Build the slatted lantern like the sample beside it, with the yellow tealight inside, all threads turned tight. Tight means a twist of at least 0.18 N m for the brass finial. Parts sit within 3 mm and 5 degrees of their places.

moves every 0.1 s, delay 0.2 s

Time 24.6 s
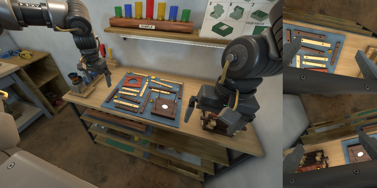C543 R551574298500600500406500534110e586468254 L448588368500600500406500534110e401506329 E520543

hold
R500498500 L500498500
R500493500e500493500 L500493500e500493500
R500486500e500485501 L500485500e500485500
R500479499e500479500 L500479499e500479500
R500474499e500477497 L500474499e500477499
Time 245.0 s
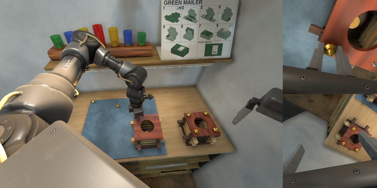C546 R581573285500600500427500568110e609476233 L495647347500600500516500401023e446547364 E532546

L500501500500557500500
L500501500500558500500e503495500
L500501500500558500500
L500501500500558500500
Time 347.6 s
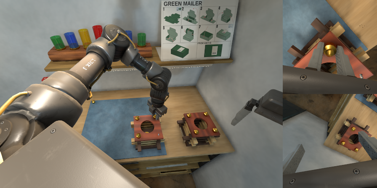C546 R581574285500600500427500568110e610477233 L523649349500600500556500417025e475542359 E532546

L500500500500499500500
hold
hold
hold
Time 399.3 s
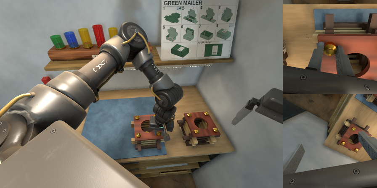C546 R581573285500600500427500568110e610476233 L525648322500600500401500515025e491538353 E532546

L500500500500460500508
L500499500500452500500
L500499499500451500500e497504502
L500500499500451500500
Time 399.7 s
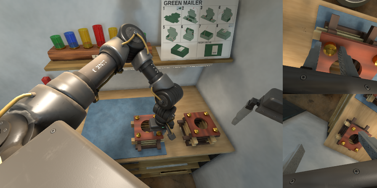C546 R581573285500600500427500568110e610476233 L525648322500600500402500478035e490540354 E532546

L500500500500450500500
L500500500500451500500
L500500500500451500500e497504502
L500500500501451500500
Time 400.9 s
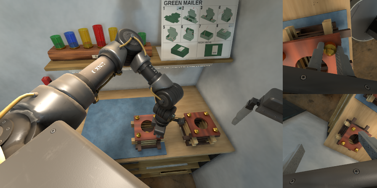C546 R581573285500600500427500568110e610476233 L525648322500600500463500407025e488544355 E532546

L500501500500530500500
L500500500500496500500
hold
hold
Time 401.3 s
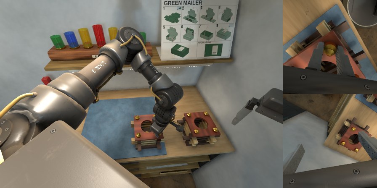C546 R581573285500600500427500568110e610476233 L525648322500600500431500428025e489542355 E532546

hold
hold
L500500500500509500500
L500501500500519500500
L500502500500524500500
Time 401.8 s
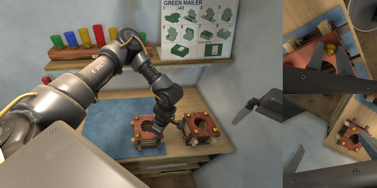C546 R581573285500600500427500568110e610476233 L525648322500600500442500419025e488543355 E532546

L500502500500523500500
L500502500500514500500
hold
hold
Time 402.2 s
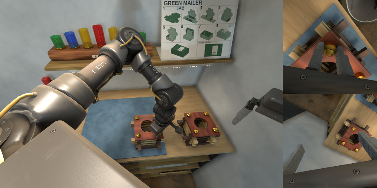C546 R581573285500600500427500568110e610476233 L525648322500600500421500439024e489542355 E532546

L500501501500507500500e503497498
L500501501500513500500
L500501501500510500500
hold
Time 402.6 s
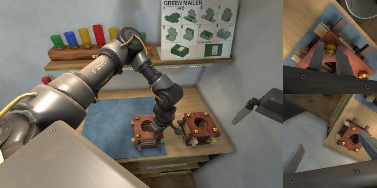C546 R581573285500600500427500568110e610476233 L525648322500600500417500444023e489542354 E532546

hold
L500501501500508500500
L500501501500514500500
L500501500500511500500
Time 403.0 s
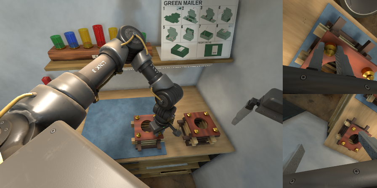C546 R581573285500600500427500568110e610477233 L525648322500600500412500453023e489541354 E532546

hold
hold
hold
L500501500500501500512
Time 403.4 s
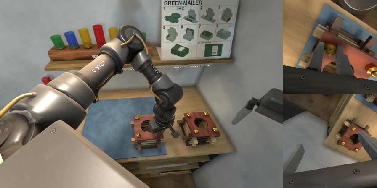C546 R581573285500600500427500568110e610476233 L525648322500600500407500464023e490541354 E532546

hold
hold
hold
L500499500
L500491501
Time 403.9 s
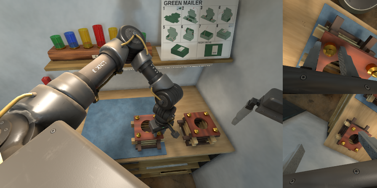C546 R581573285500600500427500568110e610476233 L525648322500600500406500465035e490541354 E532546

L500482502500498500500
L499482508500492500500
L498488514500486500500
L498494518500482500500
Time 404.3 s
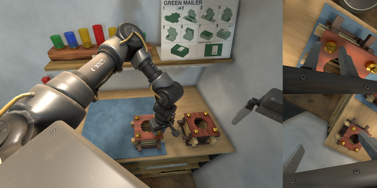C546 R581573285500600500427500568110e610476233 L525645322500600500407500464035e489538354 E532546

L498497519500481500500
L498499519500481500500
L499499519500481500500
L499499519500481500500
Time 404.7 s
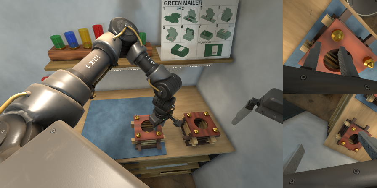C546 R581573285500600500427500568110e610476233 L524641329500600500418500443035e483536356 E532546

L498499519500481500500e492499502
L498499519500480500500
L498499519500480500500
L498499519500481500500
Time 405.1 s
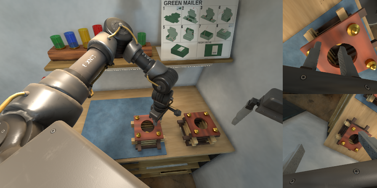C546 R581573285500600500427500568110e610476233 L524641337500600500437500422035e479536358 E532546

L498499519500482500500
L499499518500482500500
L499499515500485500500
L499500508501491500500
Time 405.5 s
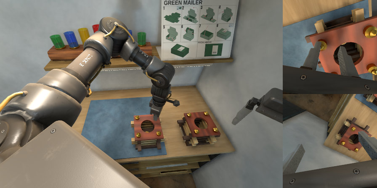C546 R581573285500600500427500568110e610476233 L523640345500600500461500408035e474536359 E532546

L500500503
hold
hold
hold
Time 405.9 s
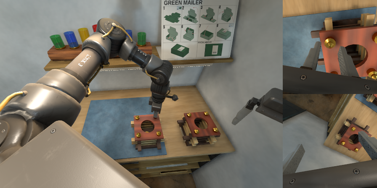C546 R581573285500600500427500568110e610476233 L523640349500600500475500403035e473537360 E532546

L499507500
L499515499
L499519499
L500517499
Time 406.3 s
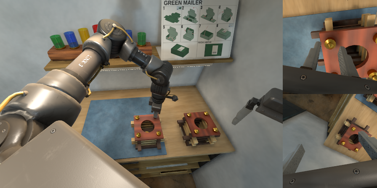C546 R581573285500600500427500568110e610476233 L523642349500600500475500403035e473538360 E532546

L500510500
hold
hold
L499500500500500500480
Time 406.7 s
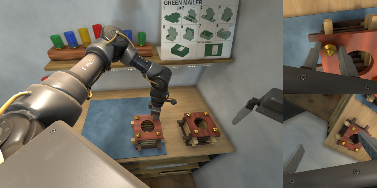C546 R581573285500600500427500568110e610476233 L523648349500600500475500403035e474543360 E532546

L500500500
hold
hold
hold
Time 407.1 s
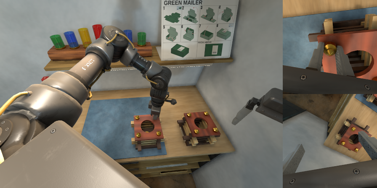C546 R581573285500600500427500568110e610476233 L523648349500600500475500403024e474543360 E532546

L500501499500504500500
L500502499500508500500
hold
L500502499499503500500
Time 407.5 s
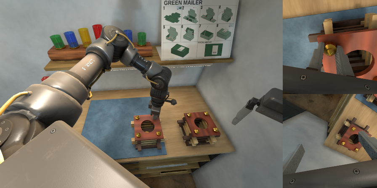C546 R581573285500600500427500568110e610476233 L523648349500600500472500404023e474543360 E532546

hold
hold
L500502499500509500500
L500502499500516500500
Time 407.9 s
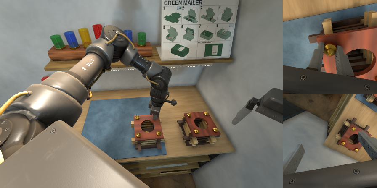C546 R581573285500600500427500568110e610476233 L523648349500600500468500405023e474543360 E532546

L500502499500513500500
hold
hold
L500500500500500500500
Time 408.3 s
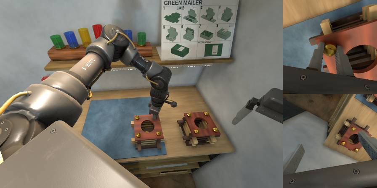C546 R581573285500600500427500568110e610476233 L523648349500600500455500410023e475542360 E532546

hold
hold
hold
L500500500500500500513
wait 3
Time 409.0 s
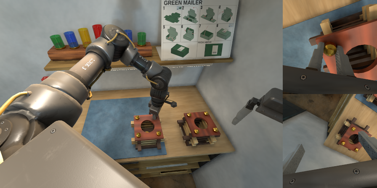C546 R581573285500600500427500568110e610476233 L523648349500600500455500411031e475542360 E532546

L500499500
L500493500500501500500
L498484499500502500500
L483481498
L464483497500500500500
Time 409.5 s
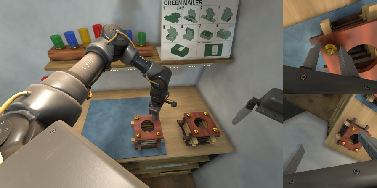C546 R581573285500600500427500568110e610476233 L523647349500600500455500411036e474541360 E532546

L450490496
L445496495499499500500e447502507
L454499496e452508505
L468500498500499500500
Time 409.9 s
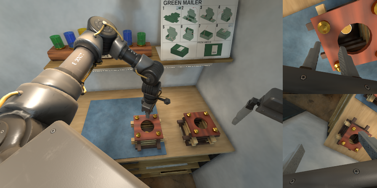C546 R581573285500600500427500568110e610476233 L510640348500600500454500411036e461536362 E532546

L484500499
L495500499
hold
hold
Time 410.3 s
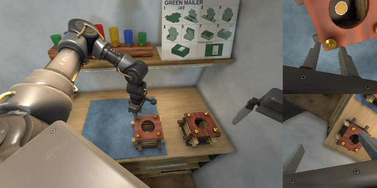C546 R581573285500600500427500568110e611476233 L497640347501600500455500411036e447538363 E532546

L499500500
hold
hold
L499500500
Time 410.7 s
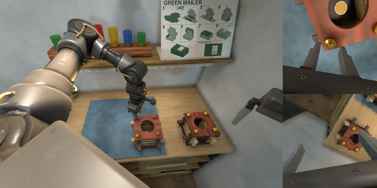C546 R581573285500600500427500568110e610476233 L495640347500600500455500411036e446538363 E532546

hold
hold
hold
hold
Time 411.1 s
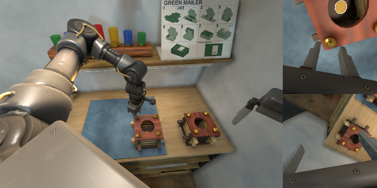C546 R581573285500600500427500568110e610476233 L495640347500600500455500411036e446538363 E532546

L500507500
L500515499
L500519499
L500517500
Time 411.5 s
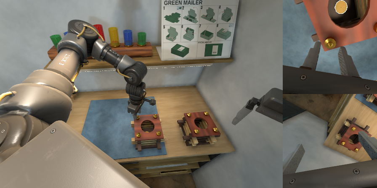C546 R581573285500600500427500568110e610476233 L495642347500600500455500411036e447539363 E532546

L500510500
hold
L500500500
L500500500500500500479
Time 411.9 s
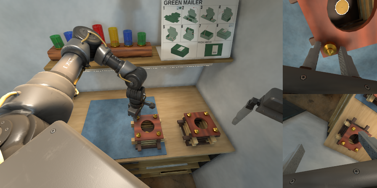C546 R581573285500600500427500568110e610476233 L495648347500600500455500411036e448544363 E532546

hold
hold
hold
hold
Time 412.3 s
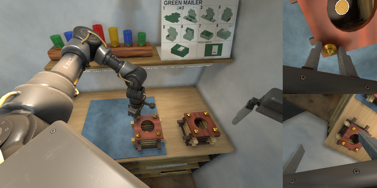C546 R581573285500600500427500568110e610476233 L495648347500600500455500411025e448544364 E532546

hold
hold
L500501500500504500500
L500502500500508500500
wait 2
